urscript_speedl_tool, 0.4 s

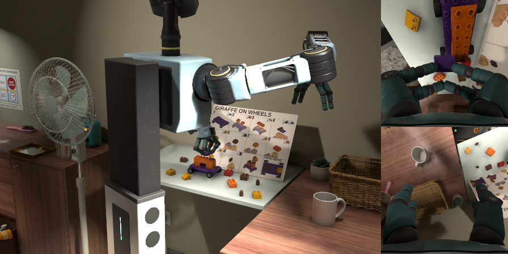R 436 333 1567, 0 100 0, -64 0 77, 112, tips 19 -66 131, 19 66 131, -19 66 131, -19 -66 131. L 81 621 1831, 17 98 -14, 61 0 79, 20, tips 18 18 108, 19 -18 108, -19 -6 108, -19 5 108. Base. Camera 721, 0 26 97, 100 0 0

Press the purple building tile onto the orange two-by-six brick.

speedl(in_tool([0.000, 0.000, 0.000, 0.00, 0.00, 0.00]), a=5) # right
rq_move(0) # right
set_thumb([0.000, 0.000, 0.000]) # right
set_index([0.000, 0.000, 0.000]) # right
set_middle([0.000, 0.000, 0.000]) # right
set_ring([0.000, 0.000, 0.000]) # right
speedl(in_tool([0.037, 0.039, 0.006, -0.02, 0.01, -0.11]), a=5) # left
rq_move(243) # left
set_thumb([0.000, 0.007, 0.003]) # left
set_index([0.000, -0.012, 0.007]) # left
set_middle([0.000, -0.010, 0.007]) # left
set_ring([0.000, 0.009, 0.007]) # left
set_base([0.000, 0.000, 0.000])
